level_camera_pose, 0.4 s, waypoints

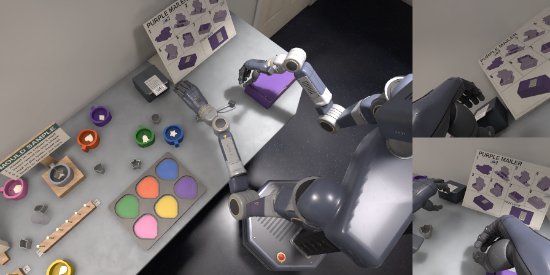R 159 1047 704, -36 90 -25, -69 -7 72, 4, tips 15 38 124, 21 56 125, 4 57 126, -13 57 121, -28 59 109. L -79 1078 680, -51 64 58, 42 77 -48, 50, tips 15 -14 125, 21 -79 125, 4 -80 125, -13 -80 122, -28 -82 109. Base. Camera 1183, 0 92 40, 100 -1 0
R540762426464590475431493572004t500500500i500500500m500500500r500500500l500500500 L480769420449564558542577452050t500500500i500500500m500500500r500500500l500500500 B500500500

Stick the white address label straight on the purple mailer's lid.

Rm500500499 B521553501
